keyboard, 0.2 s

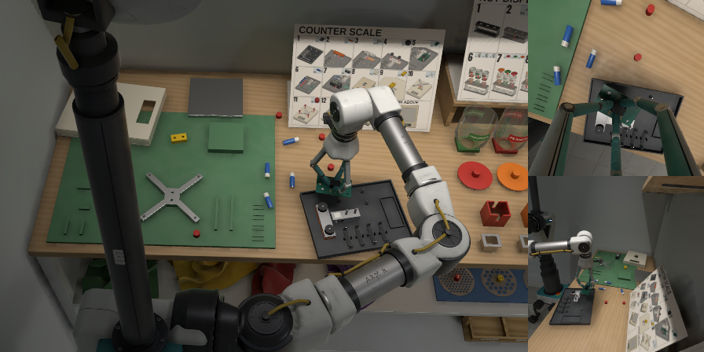R 238 1286 918, 1 100 1, 99 -1 -13, 14, tips 0 -11 198, 13 7 199, -12 7 198. Base. Camera 2161, 4 81 59, 100 -5 0

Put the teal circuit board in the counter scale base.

> d26 f3 w4 q8 x14 thumb 0 -2 1 index -1 0 -1 middle 1 0 0
